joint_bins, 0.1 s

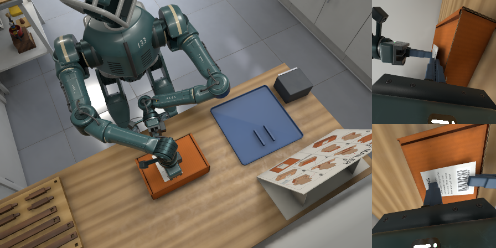R joints 94 0 -89 50 -88 94 -48, 569 3 92, 0 -1 -100, -99 -12 0, 0. L joints 80 14 -108 119 -5 -102 16, 482 -8 90, 98 -6 -17, -17 1 -99, 0. Torso joints 262. Base. Camera 910 -34 1121, -44 14 -89, 36 93 -3

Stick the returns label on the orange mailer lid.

127 128 128 128 128 127 128 1 128 128 128 128 128 128 128 0 128 128 128 128
